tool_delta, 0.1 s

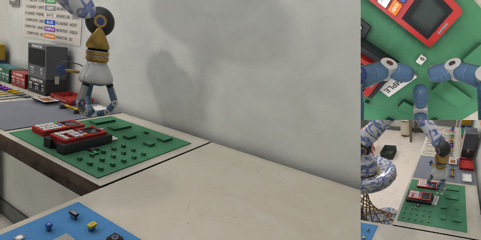R -216 221 805, -1 100 -1, 42 2 91, 18, tips 0 -17 133, 15 9 133, -15 8 133. Base. Camera 1122, 3 24 97, 99 -13 0

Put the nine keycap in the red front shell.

R499500502500500502499t500500500i500500500m500500500 B500500500
